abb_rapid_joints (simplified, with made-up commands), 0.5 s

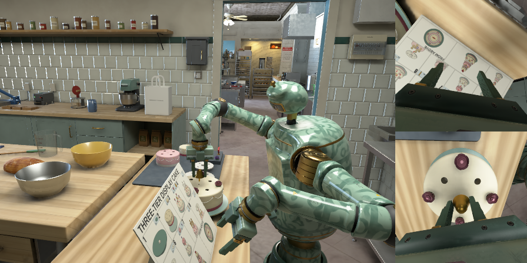R joints 124 9 -103 90 143 -98 12, 471 9 159, 0 -1 -100, -100 -8 0, 38. L joints 109 108 -93 132 115 -71 49, 401 401 134, 51 -28 -81, -3 94 -34, 80. Torso joints 258. Base. Camera 473 1105 637, 1 -97 -26, -100 -1 1
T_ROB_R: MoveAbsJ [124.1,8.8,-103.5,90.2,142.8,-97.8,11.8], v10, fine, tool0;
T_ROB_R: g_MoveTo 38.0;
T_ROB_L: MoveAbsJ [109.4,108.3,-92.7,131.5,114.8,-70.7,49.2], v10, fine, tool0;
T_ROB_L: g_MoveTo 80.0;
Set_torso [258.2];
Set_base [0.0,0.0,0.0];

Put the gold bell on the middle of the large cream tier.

T_ROB_R: MoveAbsJ [123.1,9.8,-104.1,91.3,140.5,-94.8,10.6], v10, fine, tool0;
T_ROB_R: g_MoveTo 28.2;
T_ROB_L: MoveAbsJ [109.4,108.3,-92.7,131.5,114.9,-70.8,49.2], v10, fine, tool0;
Set_base [0.0,0.1,0.0];
